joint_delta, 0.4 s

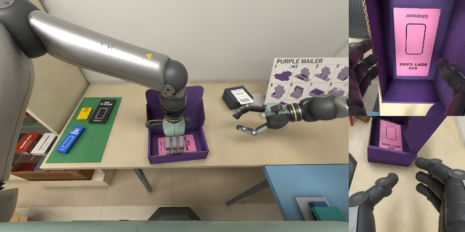R joints 88 90 -94 119 -39 37 116, 456 -254 170, 19 83 -53, 90 7 43, 26, tips 0 -22 145, 23 21 147, 0 21 147, -23 21 147. L joints 113 10 -111 114 -66 13 16, 421 -1 98, 1 0 -100, 100 6 1, 92, tips 0 58 145, 23 -57 147, 0 -52 147, -23 -51 146. Torso joints 672. Base. Head 0 50. Camera 131 -3 592, 64 0 -77, 0 -100 0

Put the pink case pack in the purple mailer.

R499499499499501499499501t500500500i500501500m500499500r500500500 L522616506654485477661509t500503500i500496500m500494500r500493500 T501 B500500500
